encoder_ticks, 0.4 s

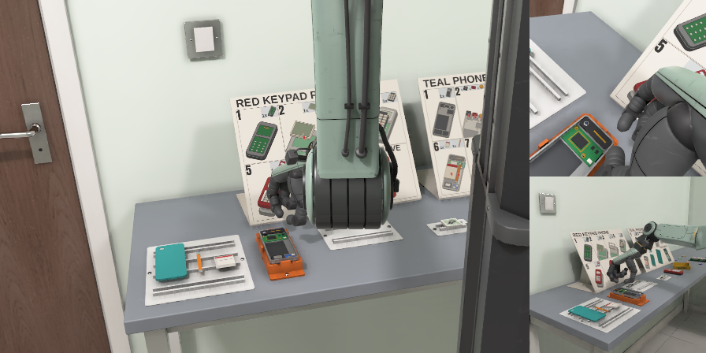R joints 82 -1 93 30 -68 -38, 261 -414 849, 12 13 -98, 70 -72 0, 11, tips 22 35 128, 24 78 131, 8 52 90, -13 49 80. Torso joints 790. Base. Camera 8 562 1350, 27 -89 -37, -96 -26 -6
2978,2036,3109,2390,1272,1616,11,22,35,128,24,78,131,8,52,90,-13,49,80,790,0,0,2048

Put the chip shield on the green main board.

2957,1990,3160,2299,1358,1819,11,22,35,129,23,79,131,8,52,89,-13,48,79,790,0,0,2048
